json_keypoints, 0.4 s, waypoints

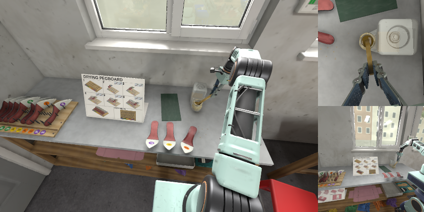R 673 -156 153, -2 15 -99, 99 16 1, 13. Base. Head 6 49. Camera -2 143 762, 66 7 -75, 10 -99 0
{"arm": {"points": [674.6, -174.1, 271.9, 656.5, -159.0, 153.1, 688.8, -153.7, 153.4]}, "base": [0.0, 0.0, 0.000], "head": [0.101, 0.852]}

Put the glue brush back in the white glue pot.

{"arm": {"points": [672.8, -167.0, 276.5, 657.7, -155.7, 157.0, 687.0, -150.9, 157.5]}, "base": [-0.3, 0.4, 0.000], "head": [0.098, 0.850]}
